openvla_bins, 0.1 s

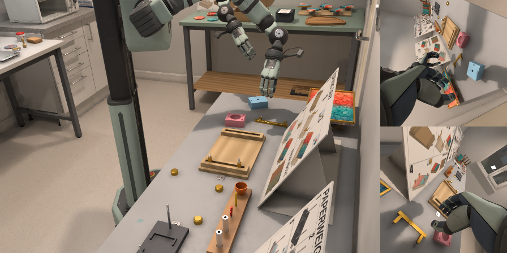R 294 -123 1313, 6 87 49, -47 46 -75, 29, tips 13 18 104, 18 61 105, 3 60 105, -10 60 102. L 243 -295 1501, 61 70 38, 2 -49 87, 26, tips 12 -20 104, 18 -59 106, 3 -59 105, -11 -59 102. Base. Camera 700, -7 -87 -49

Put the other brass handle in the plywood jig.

128 128 128 128 128 128 94 128 128 128 128 128 128 128 128 128 128 128 128 128 128 128 128 128 128 82 128 128 128 128 128 128 128 128 128 128 128 128 128 130 129
